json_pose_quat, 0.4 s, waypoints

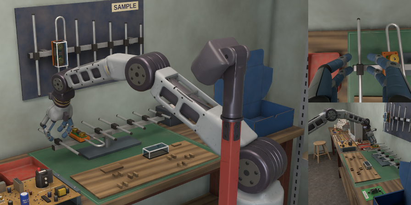R 1134 174 120, 41 1 -91, 0 -100 -1, 36, tips 18 -26 147, 18 26 147, -18 26 147, -18 -26 146. Base. Camera -452 968 806, 74 -60 -31, -63 -78 0
{"arm": {"position": [1.134, 0.174, 0.120], "rotation": [0.004, -0.978, 0.003, -0.210], "gripper": 0.036, "thumb": [0.018, -0.026, 0.147], "index": [0.018, 0.026, 0.147], "middle": [-0.018, 0.026, 0.147], "ring": [-0.018, -0.026, 0.146]}, "base": [0.000, 0.000, 0.000]}

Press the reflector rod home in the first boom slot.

{"arm": {"position": [1.134, 0.174, 0.130], "rotation": [0.003, -0.978, 0.003, -0.209], "middle": [-0.018, 0.025, 0.146]}}
